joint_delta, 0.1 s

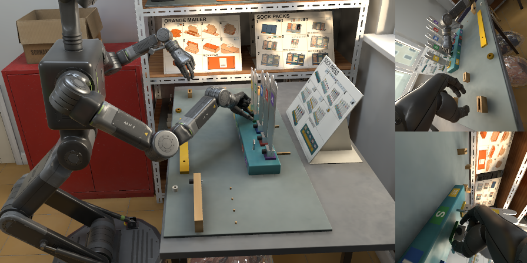R joints 55 4 -47 74 32 -49 -56, 655 62 73, 76 -6 -65, 9 100 1, 26, tips 15 19 124, 15 75 125, 6 43 70, -10 41 62, -21 39 56. L joints 6 61 19 103 92 -79 -63, 428 435 116, 31 7 -95, -45 89 -8, 27, tips 15 -26 125, 24 -68 125, 6 -68 126, -10 -40 66, -21 -39 60. Torso joints 255. Base. Camera 333 -1366 807, 6 87 -48, 99 -9 -4

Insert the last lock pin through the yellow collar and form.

R460540504620480457537505t500500500i500508499m500500503r500500502l500500502 L499500501501500500501500t500501500i500499500m500500500r500500500l501501499 B500500500
